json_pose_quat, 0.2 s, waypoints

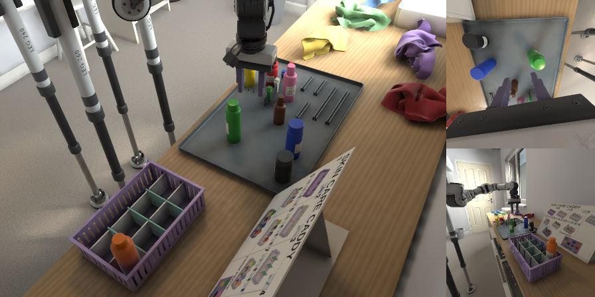R 670 -61 973, 1 0 -100, -98 -18 0, 42. Base. Camera 1037 -719 1554, -40 56 -73, 84 54 -5
{"arm": {"position": [0.670, -0.061, 0.973], "rotation": [0.000, 0.770, -0.638, 0.004], "gripper": 0.042}, "base": [0.000, 0.000, 0.000]}

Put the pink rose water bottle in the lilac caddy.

{"arm": {"position": [0.673, 0.004, 0.973], "rotation": [-0.003, 0.767, -0.642, 0.001]}}
